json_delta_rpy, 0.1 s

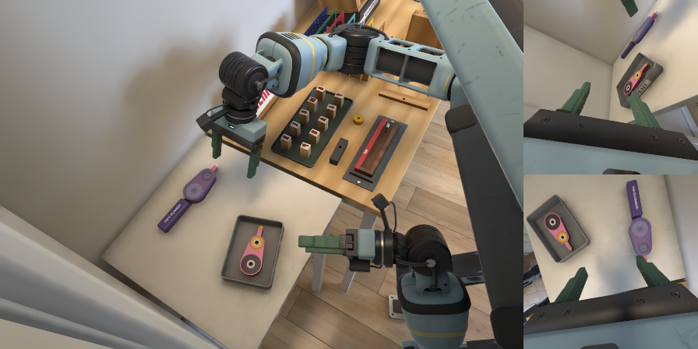R 597 -201 116, 20 31 -93, 87 -50 2, 88. L 428 -18 111, 99 -5 -15, -16 -23 -96, 70. Base. Camera 429 234 774, 13 -52 -84, -99 -9 -10

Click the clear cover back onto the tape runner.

{"right": {"position": {"x": -0.7, "y": 0.2, "z": 0.2}, "rotation": {"roll": -0.2, "pitch": 0.1, "yaw": -0.1}}}
